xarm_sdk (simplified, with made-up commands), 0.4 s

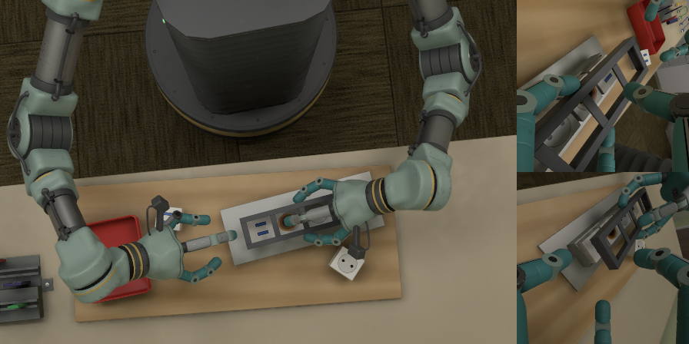R 552 -138 140, -5 80 -60, 84 36 40, 70, tips 0 -43 147, 37 21 147, -37 21 147. L 543 20 109, 6 -80 -60, 4 -60 80, 54, tips 0 32 147, 34 -14 147, -33 -14 147. Base. Camera 556 -69 1354, -9 2 -100, 19 98 1
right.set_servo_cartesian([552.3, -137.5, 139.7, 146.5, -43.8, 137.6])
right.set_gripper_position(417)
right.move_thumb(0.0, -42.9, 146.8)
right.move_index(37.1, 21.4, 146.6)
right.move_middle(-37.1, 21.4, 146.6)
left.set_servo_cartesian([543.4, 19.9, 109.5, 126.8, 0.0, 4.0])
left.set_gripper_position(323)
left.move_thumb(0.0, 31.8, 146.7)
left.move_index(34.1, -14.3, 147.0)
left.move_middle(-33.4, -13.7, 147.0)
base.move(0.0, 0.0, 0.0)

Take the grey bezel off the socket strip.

right.set_servo_cartesian([552.3, -137.8, 139.6, 146.5, -43.8, 137.6])
right.set_gripper_position(418)
right.move_thumb(0.0, -43.1, 147.3)
right.move_index(37.0, 21.9, 146.7)
right.move_middle(-37.0, 21.9, 146.7)
left.set_servo_cartesian([537.9, 37.2, 115.6, 128.8, -0.5, 3.9])
left.set_gripper_position(239)
left.move_thumb(0.0, 33.8, 146.7)
left.move_index(-2.2, -11.4, 133.0)
left.move_middle(1.4, -11.8, 135.1)
base.move(0.1, 0.1, 0.0)
